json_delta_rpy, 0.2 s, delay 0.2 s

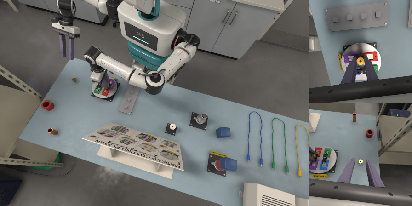R 412 -318 190, 57 10 -82, 18 -98 0, 38. L 400 -83 81, 0 0 -100, 95 31 0, 23. Base. Camera 676 383 910, -36 -18 -92, -53 85 4

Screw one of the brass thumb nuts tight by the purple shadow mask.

{"left": {"rotation": {"roll": 0.0, "pitch": 0.0, "yaw": 1.2}, "grip": 0.30}}
